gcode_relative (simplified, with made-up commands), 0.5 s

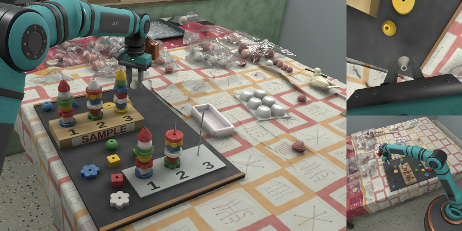R 623 649 56, 0 0 -100, -74 67 0, 32. Camera 337 -487 636, 31 80 -52, 94 -33 7

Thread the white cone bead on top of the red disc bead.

G91 G1 X0.4 Y-113.4 Z46.3 A0.0 B0.0 C0.0 S22.8
